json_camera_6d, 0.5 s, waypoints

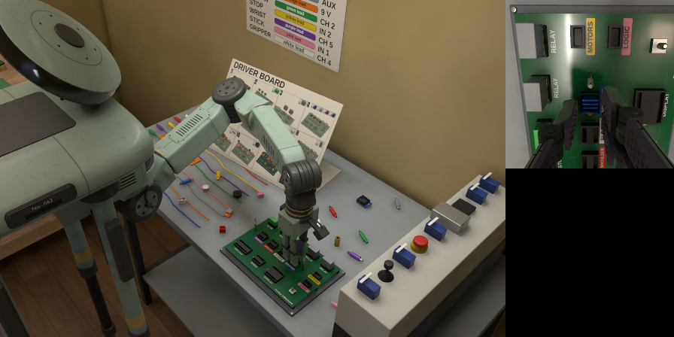R 106 207 1218, 1 77 63, -75 42 -51, 23. Base. Camera 995, 0 -77 -63
{"arm": {"position": [0.106, 0.207, 1.218], "rotation": [0.659, 0.472, -0.585, -0.752, 0.421, -0.508], "gripper": 0.023}, "base": [0.000, 0.000, 0.000]}

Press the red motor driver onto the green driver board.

{"arm": {"position": [0.032, 0.125, 1.259], "rotation": [0.434, 0.570, -0.698, -0.901, 0.281, -0.330], "gripper": 0.037}, "base": [0.000, 0.000, 0.000]}
